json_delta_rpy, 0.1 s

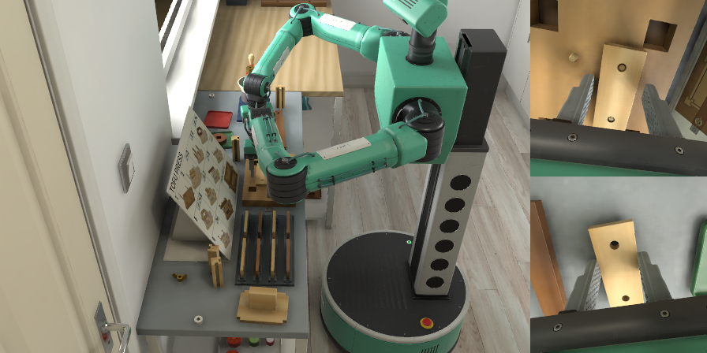R 546 -189 27, 0 0 -100, 97 23 0, 41. L 518 64 52, 0 -1 -100, 100 1 0, 53. Base. Camera 438 1539 1219, 4 -78 -63, -100 -4 -1

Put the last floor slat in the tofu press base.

{"right": {"position": {"x": -12.6, "y": 8.3, "z": 12.3}, "rotation": {"roll": 0.1, "pitch": 0.1, "yaw": -0.5}, "grip": 0.30}, "left": {"position": {"x": 0.5, "y": -0.2, "z": 22.7}}}
